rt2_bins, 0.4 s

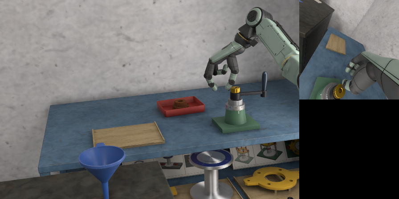R 539 209 150, 0 0 -100, 36 93 0, 27, tips 24 38 147, 31 83 150, 8 83 149, -13 48 80. Camera -845 584 584, 95 -7 -32, -10 -99 -6

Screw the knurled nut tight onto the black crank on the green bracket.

0 115 111 128 128 129 157 176 121 123 128 128 128 128 128 128 128 128 128 128
